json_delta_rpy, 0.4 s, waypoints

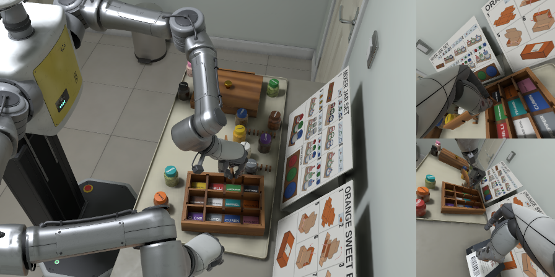R 614 -443 194, -1 0 -100, 57 82 -1, 32, tips 13 17 134, 16 84 135, 7 47 80, -11 44 72. L 656 -124 124, 6 6 -100, -95 -32 -8, 0, tips 17 -41 134, 18 -57 135, 7 -49 68, -11 -47 60. Base. Camera 694 -827 1099, -11 64 -76, 99 16 0

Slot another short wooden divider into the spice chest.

{"right": {"position": {"x": 0.0, "y": -0.3, "z": -0.3}, "grip": 0.30, "thumb": {"thumb_x": 0.2, "thumb_y": 0.1, "thumb_z": 0.0}, "index": {"index_x": 0.0, "index_y": 0.1, "index_z": 0.0}, "middle": {"middle_x": 0.0, "middle_y": 0.1, "middle_z": -0.5}, "ring": {"ring_x": 0.0, "ring_y": 0.2, "ring_z": 0.1}}, "left": {"position": {"x": -12.4, "y": -102.5, "z": -14.2}, "rotation": {"roll": -0.5, "pitch": 0.7, "yaw": -12.5}, "thumb": {"thumb_x": 4.0, "thumb_y": -27.0, "thumb_z": -12.0}, "index": {"index_x": 4.8, "index_y": 25.7, "index_z": -13.4}, "middle": {"middle_x": 0.0, "middle_y": 0.5, "middle_z": 0.3}, "ring": {"ring_x": 0.0, "ring_y": 0.7, "ring_z": 0.3}}, "base": {"forward": 0.1, "left": 0.0, "turn_left": 0.0}}
